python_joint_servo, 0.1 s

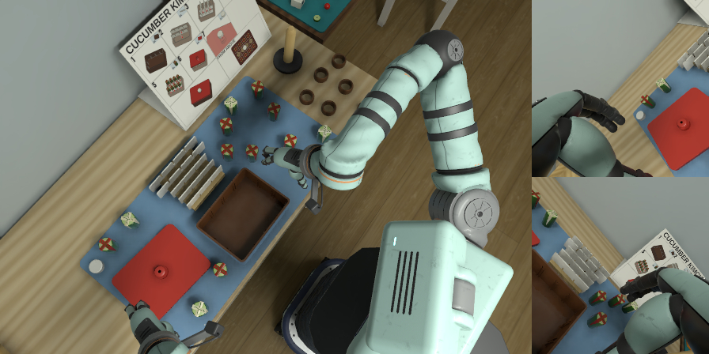R joints 122 66 -74 130 -129 106 -123, 433 -90 280, 0 0 -100, 100 4 0, 81, tips 13 -10 103, 18 89 104, 3 90 105. L joints 69 90 -12 126 131 -122 96, 437 290 322, -1 0 -100, -100 0 1, 60, tips 13 -3 104, 18 -75 105, 4 -76 105. Torso joints 169. Base. Camera 300 165 1105, 18 -26 -95, -80 -60 1
right.servo_j([2.137, 1.155, -1.287, 2.272, -2.255, 1.842, -2.146])
right.gripper.move(0.081)
right.move_thumb(0.013, -0.010, 0.103)
right.move_index(0.018, 0.089, 0.104)
right.move_middle(0.003, 0.090, 0.105)
left.servo_j([1.198, 1.571, -0.204, 2.195, 2.283, -2.121, 1.668])
left.gripper.move(0.060)
left.move_thumb(0.013, -0.003, 0.104)
left.move_index(0.018, -0.075, 0.105)
left.move_middle(0.004, -0.076, 0.105)
torso.move(0.169)
base.move(0.000, 0.000, 0.000)

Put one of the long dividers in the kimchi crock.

right.servo_j([1.984, 1.315, -1.305, 2.318, -2.298, 1.672, -2.221])
left.servo_j([1.315, 1.367, -0.399, 2.170, 2.123, -2.172, 1.775])
left.gripper.move(0.039)
left.move_thumb(0.013, -0.016, 0.104)
left.move_index(0.018, -0.063, 0.105)
left.move_middle(0.004, -0.064, 0.105)
